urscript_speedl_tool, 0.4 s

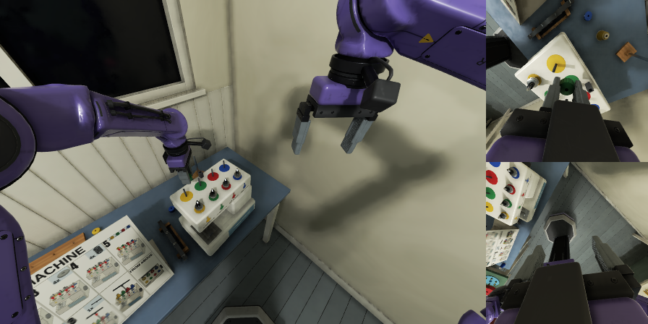R 160 198 261, 0 100 0, 100 0 3, 94. L -199 435 386, 0 100 0, -5 0 100, 28. Base. Camera 1465, 0 68 73, 100 0 0

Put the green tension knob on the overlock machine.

speedl(in_tool([0.000, 0.000, 0.000, 0.00, 0.00, 0.00]), a=5) # right
rq_move(0) # right
speedl(in_tool([-0.160, -0.069, 0.017, -0.01, 0.01, -0.04]), a=5) # left
rq_move(207) # left
set_base([0.000, 0.000, 0.000])
